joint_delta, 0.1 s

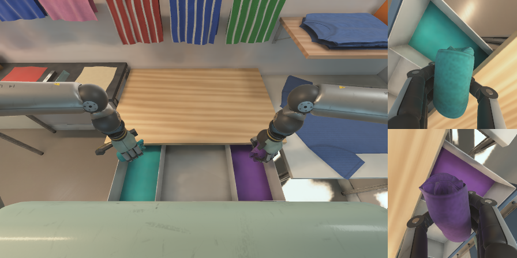R joints 94 61 -113 129 -74 -10 -58, 380 -281 864, 0 0 -100, -83 -56 0, 18, tips 0 -19 145, 23 16 147, 0 17 147, -23 16 147. L joints 100 56 -120 129 -69 -9 15, 382 264 862, -1 0 -100, 82 57 0, 17, tips 0 19 145, 23 -17 146, 0 -16 147, -23 -16 146. Torso joints 740. Base. Head 0 57. Camera 124 0 1453, 54 0 -84, 0 -100 0

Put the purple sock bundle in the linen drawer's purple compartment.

R482514494524506473537497t500502499i500498499m500498499r500499500 L487517490529504471473497t500499500i500502499m500502499r500500500 B500500500 E500499
